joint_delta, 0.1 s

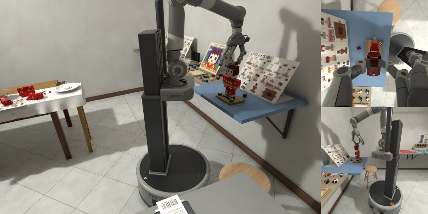R joints -10 -4 15 116 -28 79 154, 430 144 1067, 6 -10 -99, -85 -52 0, 17, tips 0 -22 175, 30 96 176, 0 18 177, -30 94 176. Torso joints 684. Base. Camera 209 -1232 1427, -19 87 -45, 98 18 -7

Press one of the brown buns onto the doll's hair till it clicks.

R500501500505502493503488t500499500i500501500r500500500 B500500500
